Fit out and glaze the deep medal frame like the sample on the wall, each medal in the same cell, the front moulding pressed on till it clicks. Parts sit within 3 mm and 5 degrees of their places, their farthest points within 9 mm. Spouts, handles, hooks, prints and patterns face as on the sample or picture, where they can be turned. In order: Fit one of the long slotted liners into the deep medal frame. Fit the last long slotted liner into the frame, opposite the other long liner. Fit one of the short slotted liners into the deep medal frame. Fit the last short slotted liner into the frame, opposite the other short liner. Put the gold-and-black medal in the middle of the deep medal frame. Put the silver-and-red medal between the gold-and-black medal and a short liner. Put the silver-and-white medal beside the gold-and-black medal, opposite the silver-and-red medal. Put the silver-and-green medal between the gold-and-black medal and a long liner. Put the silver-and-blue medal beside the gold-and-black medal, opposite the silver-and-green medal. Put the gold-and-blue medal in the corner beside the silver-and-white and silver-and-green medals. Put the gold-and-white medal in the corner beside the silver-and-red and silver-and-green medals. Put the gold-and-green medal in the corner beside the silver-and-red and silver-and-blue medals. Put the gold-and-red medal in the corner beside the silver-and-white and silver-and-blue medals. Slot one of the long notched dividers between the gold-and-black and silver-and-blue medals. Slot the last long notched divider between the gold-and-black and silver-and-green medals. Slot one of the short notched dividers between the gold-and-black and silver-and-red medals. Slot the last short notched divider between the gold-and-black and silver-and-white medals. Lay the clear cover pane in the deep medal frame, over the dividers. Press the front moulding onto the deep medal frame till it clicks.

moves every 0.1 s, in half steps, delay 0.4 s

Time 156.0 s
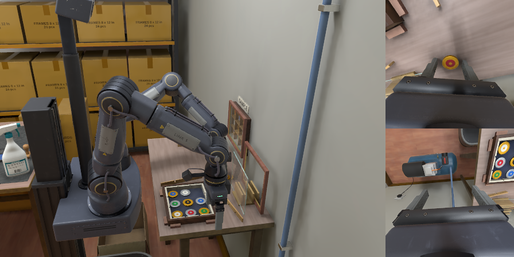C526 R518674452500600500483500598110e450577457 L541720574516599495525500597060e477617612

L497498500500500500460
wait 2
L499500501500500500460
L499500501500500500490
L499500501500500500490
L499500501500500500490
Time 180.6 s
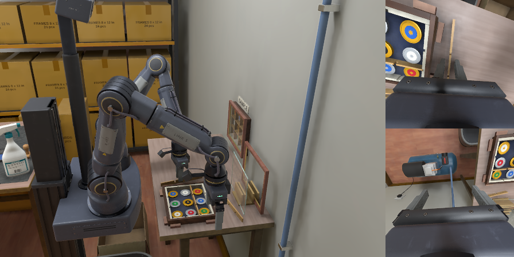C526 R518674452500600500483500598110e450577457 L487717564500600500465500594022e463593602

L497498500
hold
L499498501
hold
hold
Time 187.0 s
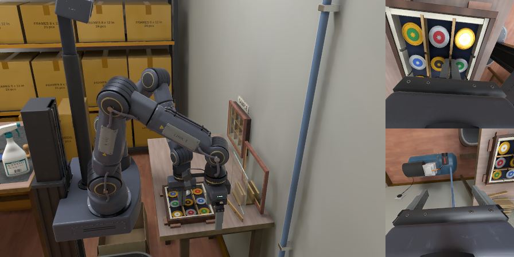C526 R518674451500600500483500598110e450577457 L491717520500600500402500482003e464595557

L492512532
hold
hold
L494508511503500503500
L499504493499500501500
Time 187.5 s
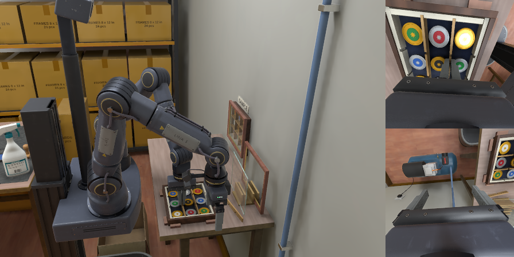C526 R518674451500600500483500598110e450577457 L491717521501600500402501482003e464594558

L500502486
L500502483497500500500
L499502484
L500502483496500499500
L500500475493500498500
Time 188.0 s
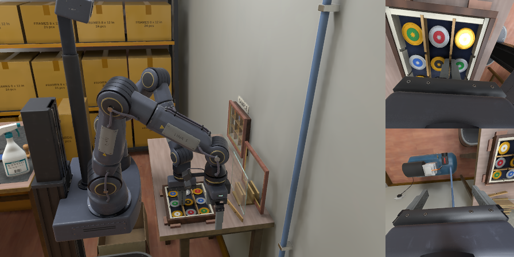C526 R518674452500600500482500598110e450577457 L491717521500600500402500482003e464595558

L502500467
L503500466
hold
L503500466492502497500
hold
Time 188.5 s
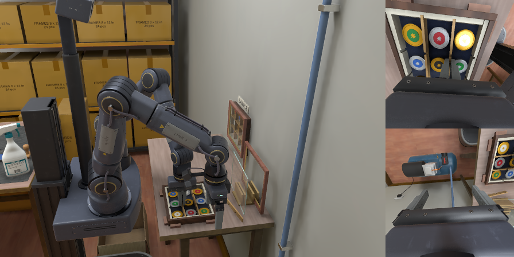C526 R518674452500600500482500598110e450577457 L491717520500600500402500481004e464595557

hold
hold
L500500477494500497500
L500500489496500499500
L499500496499500499500
L499500499500500500510
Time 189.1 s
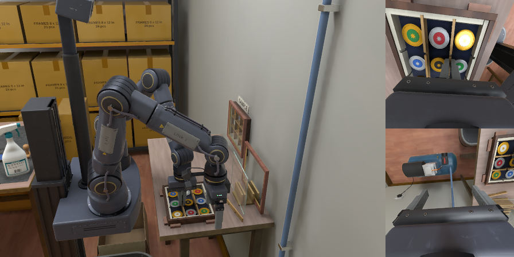C526 R518674452500600500482500598110e450577457 L491717520499600501402499481003e465596556

L499500499500500500509
hold
hold
hold
hold
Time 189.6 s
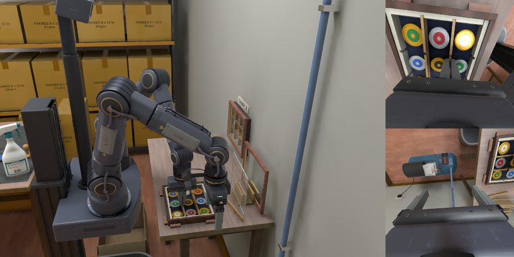C526 R518674451500600500483500598110e450577457 L491717520500600501402500481003e464595556

L497498503
hold
hold
hold
L499482501
L501466501e490484518
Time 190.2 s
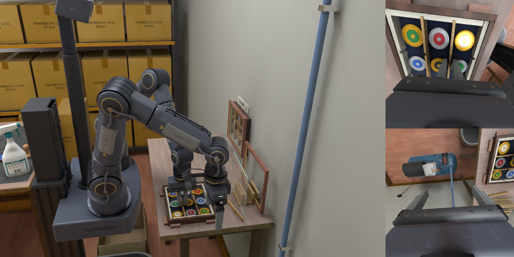C526 R518674451500600500483500598110e450577457 L491718520499600501402500481012e464595556

L510448502502496490500
L525440500506492480503e447464482
L561454491507490473500e447480445
L595478486509488469500e464508423
L615492486510488468500e481530415
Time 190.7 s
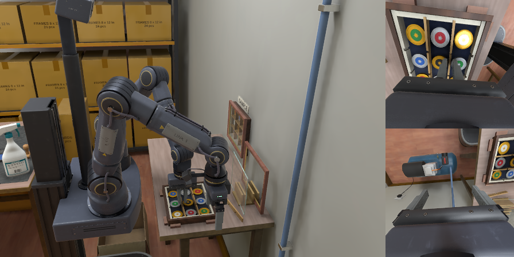C526 R518674452500600500483500598110e450577457 L492713520500600501402500481012e463593558

L622492485509488466500e484542412
L619492485508488465500e487552412
L613496487509488466500e493560418
L591504493507490473500e500558431
L566516500505494482500e505554448
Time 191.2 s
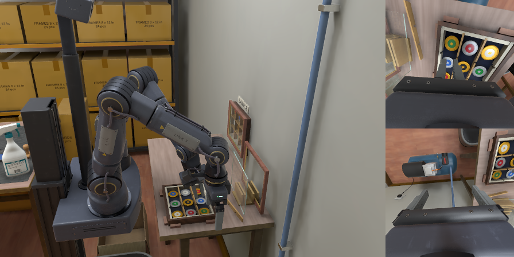C526 R518674451500600500483500598110e450577457 L510705518521597509406523473015e453592545

L542526503502498490500
L532534508
L524530507
L517528506
L507516504
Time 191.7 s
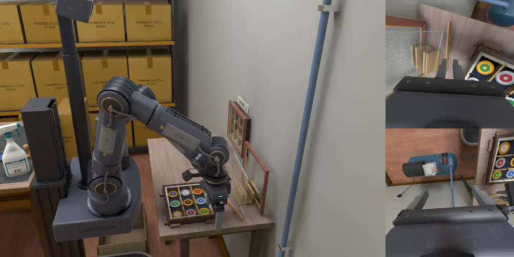C526 R518674451500600500483500598110e450577457 L536706515543588518418547467015e452605527

hold
hold
L501506504
L506514503
L508520506
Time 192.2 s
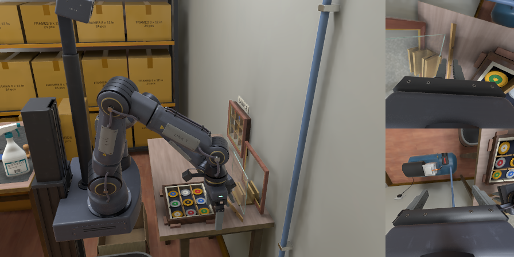C526 R518674452500600500483500598110e450577457 L541713516544588518418547467015e457612525

L510518504
L508518506
L506514503
hold
L500502503
hold
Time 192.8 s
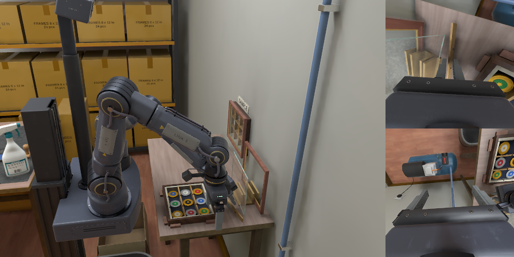C526 R518674451500600500483500598110e450577457 L543717517544588518418547467015e460615525

L497498503499500499484
hold
hold
hold
hold
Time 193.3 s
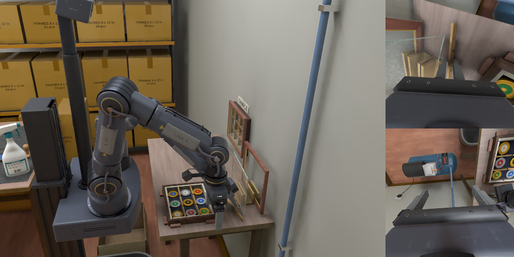C526 R518674451500600500483500598110e450577457 L544719517544588518418548467015e461617525

L499500501
hold
hold
hold
hold
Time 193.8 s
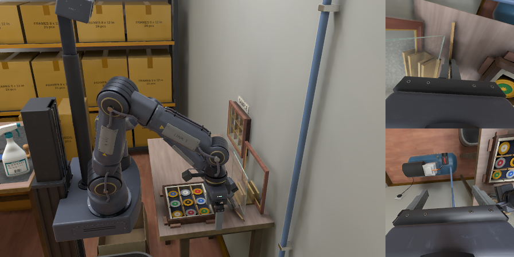C526 R518674452500600500483500598110e450577457 L544719518545588518419548467004e461616525

L487490498
L475476497
L462460495
L456452495501502501500e455460494
L463446494504522507500e469452514
L476450495508544511500e495448544
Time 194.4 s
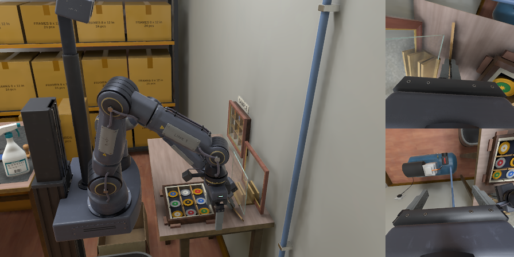C526 R518674452500600500483500598110e450577457 L543718517544588518418548467004e460616525

L472462500511558517500
L459480501512562519500
L446492499512566519500
L436498500511568520500
L435502502511568520500
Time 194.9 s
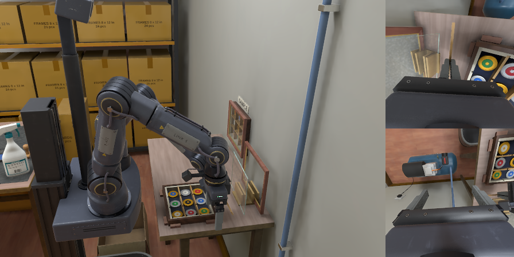C526 R518674451500600500483500598110e450577457 L535707515543589513413545482004e453604528

L435502505511566520500
L433502503512566519500
L433502503512568519500
L433502503511568520500
L436502506511566520500
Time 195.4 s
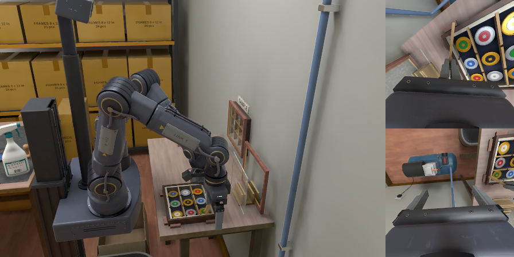C526 R518674452500600500483500598110e450577457 L520705515530595500414527544004e456594544

L445510506510564519500
L457518505511560517500
L474524505508548514500
L487522501507536510500e531524509
L496514501503520506500
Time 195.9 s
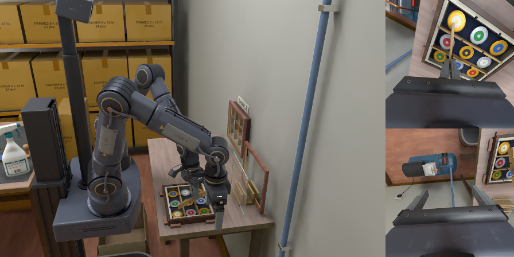C526 R518674452500600500483500598110e450577457 L506705516514599497447510584004e459591557

hold
L497500503
hold
hold
hold
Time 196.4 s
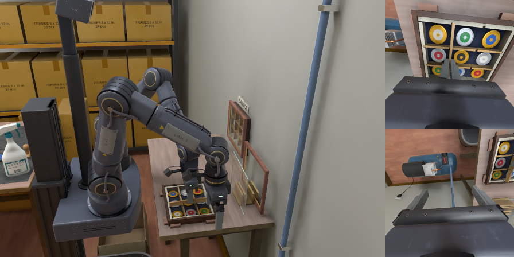C526 R518674451500600500483500598110e450577457 L500710516502600500482500598004e466596560

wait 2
L499500501
L500504500
L500508500
L500506500
L499504501
hold
L499502501
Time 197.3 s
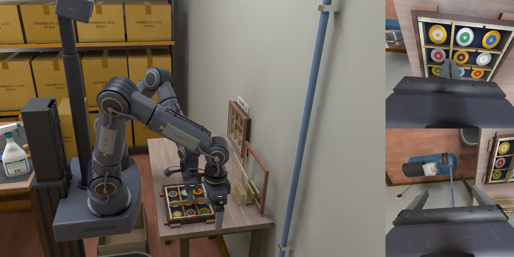C526 R518674452500600500483500598110e450577457 L500711516502600500482500598004e466596560

L499502501
L499504501
hold
L497504500
L497506500
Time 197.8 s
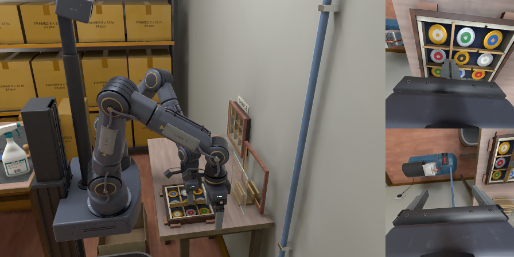C526 R518674452500600500483500598110e450577457 L500712516502600500482500598004e467597560

hold
L499502501
hold
hold
L499500501500500503500
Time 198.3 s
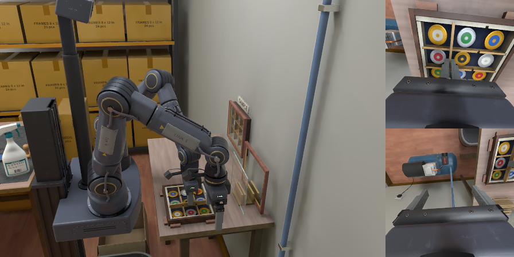C526 R518674452500600500483500598110e450577457 L500713516502600500482500598004e467597559

L499502501498500507500
L499504501498500507500
L499506501
L497508500
L499510501
L500506503
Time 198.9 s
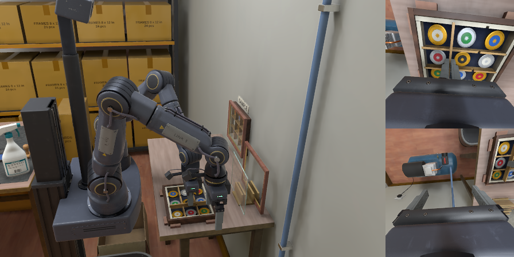C526 R518674451500600500483500598110e450577457 L500714516499600500482500598004e469598560

L503506503
L503508503
L503512503500500500500
hold
hold
L500506503
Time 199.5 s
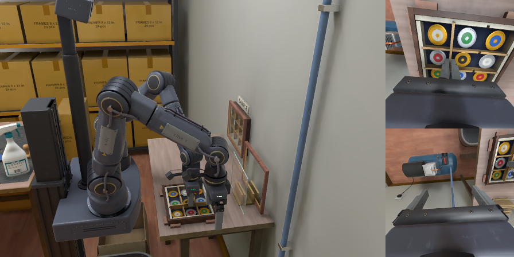C526 R518674452500600500483500598110e450577457 L500715516499600500482500598004e469599560

L497500503
hold
L496500501
hold
L494502500
hold
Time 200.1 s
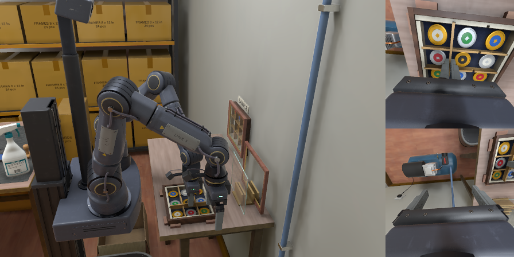C526 R518674451500600500483500598110e450577457 L500715516499600500482500598003e469599560

L493502501
hold
L496504501
L499506501
L500508503
L500510503
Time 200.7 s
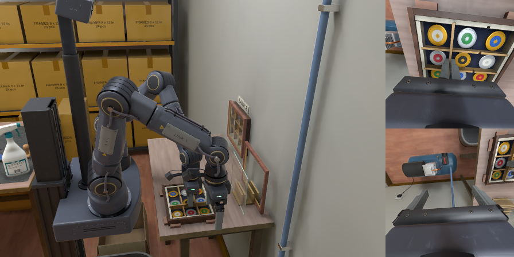C526 R518674452500600500483500598110e450577457 L500715516500600500482500598003e469599559

hold
L500506503
hold
hold
L499500501500500500500
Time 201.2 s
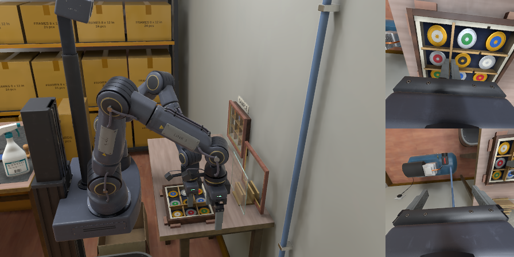C526 R518674452500600500483500598110e450577457 L500715516500600500482500598004e469599559

L499496501499500496500
L496496501500500494500
L493498501
L494502500500500500500
L496506501499500504500
L496506501
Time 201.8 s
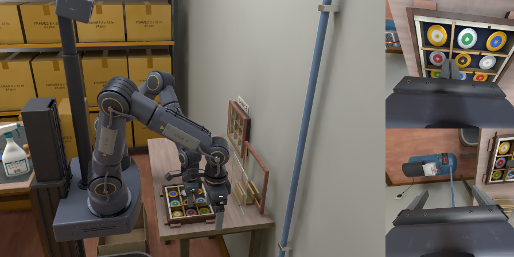C526 R518674451500600500483500598110e450577457 L500715516501600500482500598003e469599559

hold
hold
L501508501
L507512504
L510512504
L514510506501500496500
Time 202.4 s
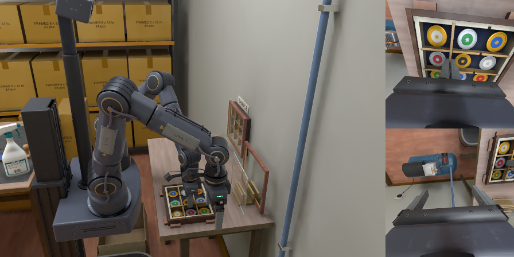C526 R518674452500600500483500598110e450577457 L500716516501600500482501598003e468599558

L515508504502500493500
L520508506
L525508506500500492500
L530506507502500490500
hold
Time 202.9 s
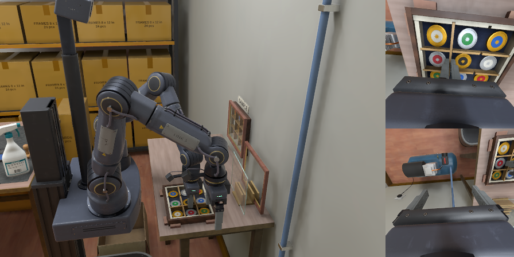C526 R518674452500600500483500598110e450577457 L500717516499600500482500598003e470600559

hold
hold
hold
hold
L530506507
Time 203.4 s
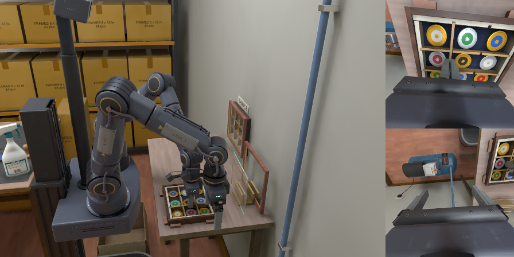C526 R517674451500600500483500598110e450577457 L500717516499600500482499598003e470601559

L534506509500500489500
L537506509
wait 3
L532506508499498490500
L527508507499498493500
L520510506499500496500
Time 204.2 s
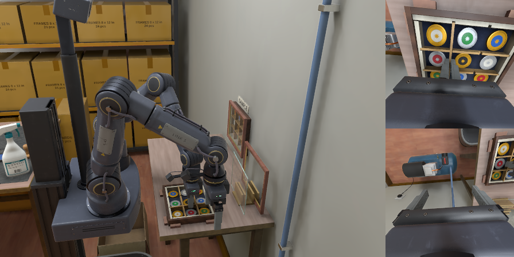C526 R517674451500600500483500598110e450577457 L500717516499600501483499598003e470601559

L515510504499500499500
L513512504
L510512504499498499500
L510512504
hold
L510512504500500497500
hold
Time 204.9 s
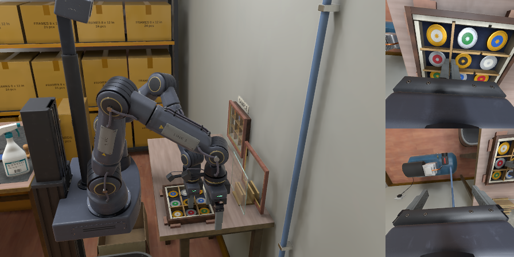C526 R518674452500600500482500598110e450577457 L500717516498600500482500598003e471601559

hold
L506508503
L503504503500500497500
L500502503
L500500503500500500510
L499500501500500500509
hold
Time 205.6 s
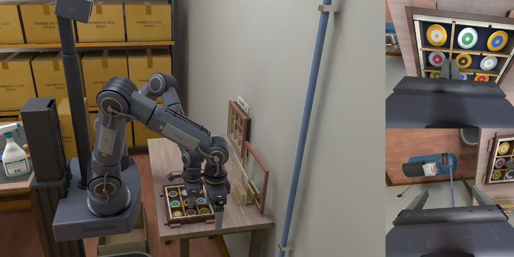C526 R518674452500600500483500598110e450577457 L500717516497600499482500598003e471601560

L499500501
hold
hold
hold
hold
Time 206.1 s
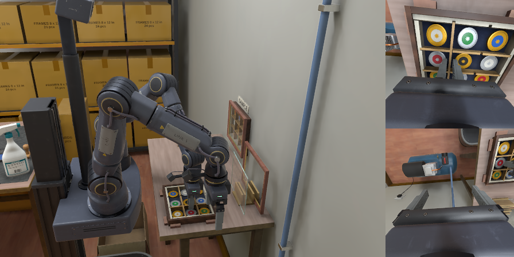C526 R518674452500600500483500598110e450577457 L500717516496600499482500598012e471601560

hold
L499482501
L499462504
L498444513
L498438533500500500510
L502454576
L503480620501502499500
L502498643
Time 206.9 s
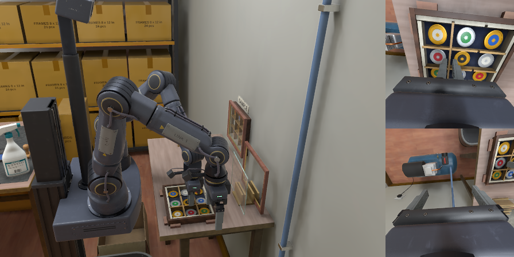C526 R518674451500600500483500598110e449577457 L500712516497600499482500598012e470599561

L502498646
L502498643499502499500e479486596
L502498643e476490593
L502498646e472494586
L504498644e469498577
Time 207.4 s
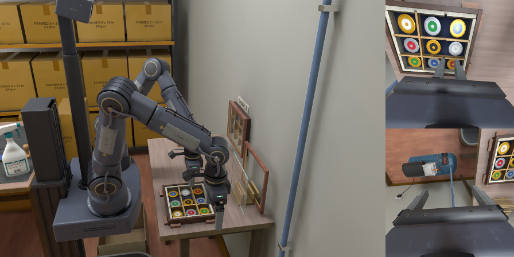C526 R518674452500600500482500598110e450577457 L501705542498600500483500599022e464590578

L504498644501502499500e468500573
L504498644e468504567
L502498646e469506563
L502498643e472510558
L504496644501502499500e475512555
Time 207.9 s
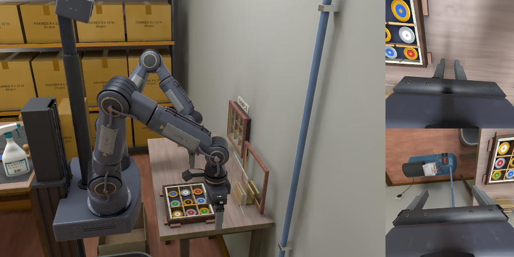C526 R518674452500600500483500598110e450577457 L501705575498600499484501599022e456588600

L505496646e479516553
L502498640e485520548
L502500640e489526547
L504500633501502499500
L504502625
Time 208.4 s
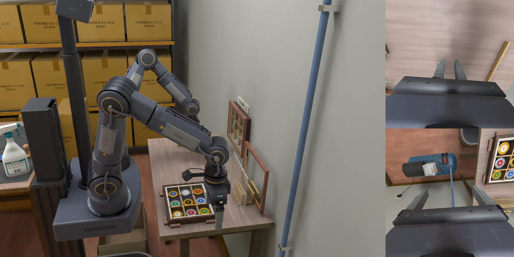C526 R518674452500600500483500598110e450577457 L502704616499600499486501599022e448589617

L502516588
L501532558
L500540525
L498536510
L499520501
